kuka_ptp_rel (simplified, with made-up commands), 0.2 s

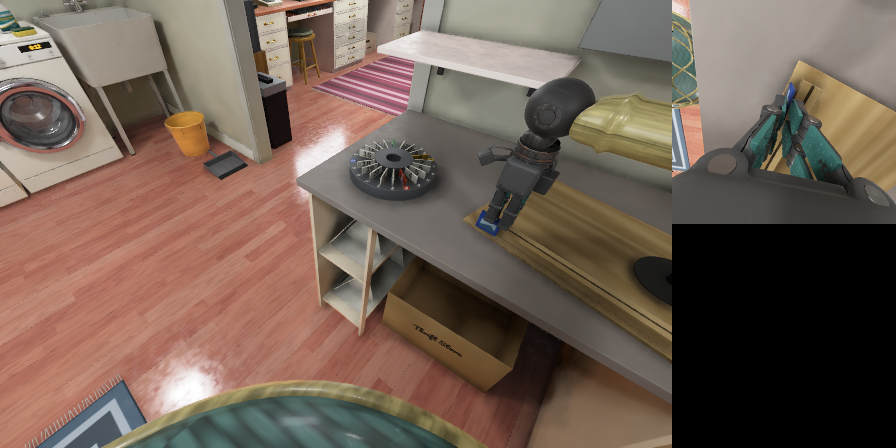R joints 106 29 84 106 103 88 -3, 697 12 821, 0 0 -100, 98 -21 1, 8. Torso joints 395. Camera 138 46 1247, 58 40 -71, 56 -83 -1

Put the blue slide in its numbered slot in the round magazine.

GRIP(0.0)
